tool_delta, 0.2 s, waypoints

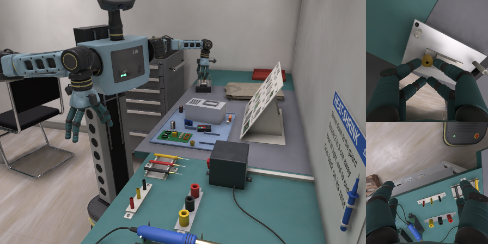R -303 382 792, 0 100 0, 60 0 80, 112, tips 19 -66 131, 19 66 131, -19 66 131, -19 -66 131. L 120 530 1898, -13 99 -4, 29 0 -96, 19, tips 19 18 131, 19 -17 131, -19 -8 128, -19 8 128. Base. Camera 602, -1 42 91, 100 2 0

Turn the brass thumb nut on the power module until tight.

R500500500500500500500 L501510498492500440510t500506500i500496500m500490502r500510502 B500500500
